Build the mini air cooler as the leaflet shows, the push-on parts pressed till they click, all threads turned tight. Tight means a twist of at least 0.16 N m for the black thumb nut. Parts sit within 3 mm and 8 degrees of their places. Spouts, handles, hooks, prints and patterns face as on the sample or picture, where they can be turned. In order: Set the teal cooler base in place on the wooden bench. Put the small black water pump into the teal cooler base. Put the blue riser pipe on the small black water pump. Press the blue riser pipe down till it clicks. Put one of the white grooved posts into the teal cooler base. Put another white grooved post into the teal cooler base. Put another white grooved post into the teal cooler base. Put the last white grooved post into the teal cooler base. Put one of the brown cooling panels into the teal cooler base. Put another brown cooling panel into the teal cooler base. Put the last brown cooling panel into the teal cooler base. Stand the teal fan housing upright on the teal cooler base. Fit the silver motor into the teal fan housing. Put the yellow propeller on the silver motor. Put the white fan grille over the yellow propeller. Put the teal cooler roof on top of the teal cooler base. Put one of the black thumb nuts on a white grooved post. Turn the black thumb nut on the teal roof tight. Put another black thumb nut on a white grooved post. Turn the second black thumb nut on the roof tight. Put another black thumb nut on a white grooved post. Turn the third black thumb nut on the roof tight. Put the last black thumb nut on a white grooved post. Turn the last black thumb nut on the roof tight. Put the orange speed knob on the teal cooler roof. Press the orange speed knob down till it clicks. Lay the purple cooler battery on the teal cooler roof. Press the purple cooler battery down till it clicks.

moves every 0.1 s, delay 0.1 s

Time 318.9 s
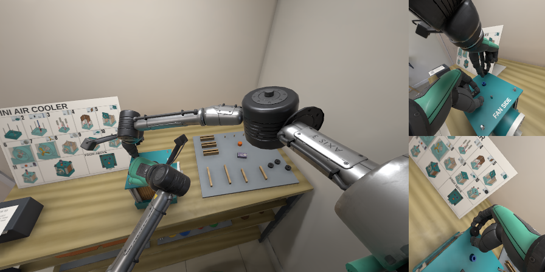C542 R438614350501600501444500583021t512525624i525560626m505563626r490543556l478542551e533546315 L457613332490587549595523478004t517466624i516438625m506457574r490460566l478461559e445607235 E486541

Rt502497500i500512499m501508499r500499504l500498505 Lt485526501
Rt502500501i498510500m501505500r500497504l500499504
Ri498502500r500498505
R499499502t501502500i499498500r500499505l500500502
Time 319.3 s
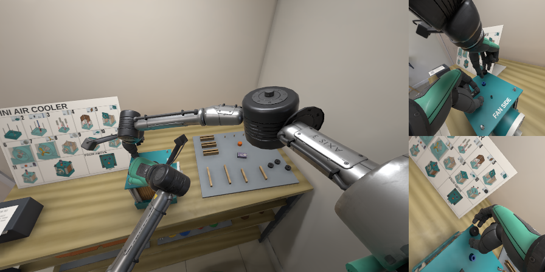C542 R438614351502600501444500583035t514521624i525571625m506570625r490542559l478540554e533546315 L457613332490587549595523478004t517466623i516438625m506457574r490460566l478461559e445607235 E486541

R499495502r500500504
R499491502
R499490502r500500501l501500502
R499493502r500500501
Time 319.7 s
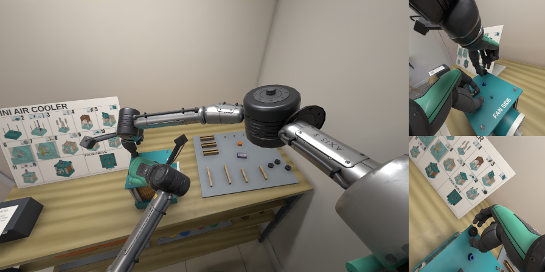C542 R438612350501600501444500583032t515523624i524570625m506571625r490540565l478540557e533545315 L457613332490587549595523478004t517466623i516438625m506457574r490460566l478461559e445607235 E486541

R499497503
Rl500499501
hold
hold
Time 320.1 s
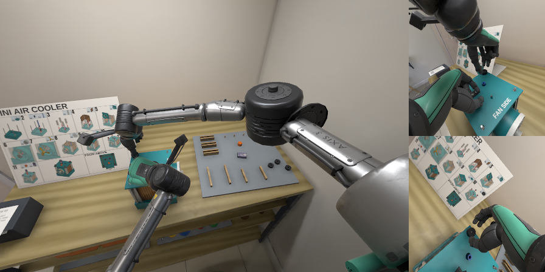C542 R438609350501600501444500583032t515523624i524570625m506571625r490540566l478539559e534544315 L457613332490587549595523478004t517466623i516438625m506457574r490460566l478461559e445607235 E486541

L499517501
L499515502
L499510502t485525502
R499501502 L499504501
L499496500498501501500
L499489499498503501500t488521500
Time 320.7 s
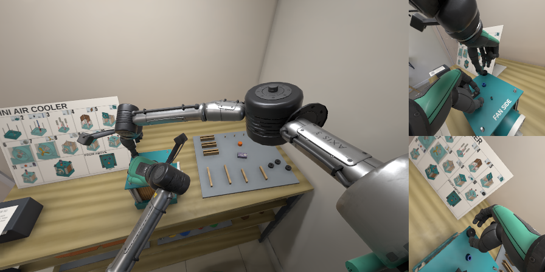C542 R438609350502600501444500583032t515523624i524570625m506571625r490540566l478539559e534544314 L456612332490587548595523478007t515470625i516438625m506457574r490460566l478461559e445607235 E486541

L496486496498506501500
L491485493497509501500t499502500
L485490490496513501500t509485500
L481496488495516502500t511481500
